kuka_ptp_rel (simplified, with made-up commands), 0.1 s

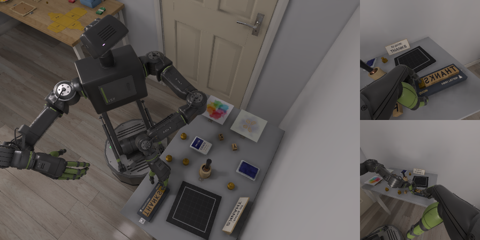R joints 67 56 -17 97 -69 101 -154, 403 -255 294, -32 51 -80, 85 53 0, 96, tips 15 -12 123, 21 106 124, 4 106 125, -13 107 122, -28 104 102. L joints 89 17 -96 98 47 -85 125, 549 -4 44, 19 -28 -94, -84 -54 -1, 24, tips 15 -20 125, 16 -73 125, 6 -44 74, -10 -40 66, -22 -39 59. Torso joints 302. Base. Camera 895 -56 1113, -49 23 -84, 44 90 0

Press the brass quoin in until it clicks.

R: PTP_REL {A1 0.03, A2 -0.06, A3 -0.06, A4 -0.12, A5 -0.06, A6 0.02, A7 -0.07}
L: PTP_REL {A1 -0.23, A2 -0.09, A3 -0.10, A4 -0.23, A5 -0.20, A6 0.17, A7 0.01}
L: GRIP(23.7)
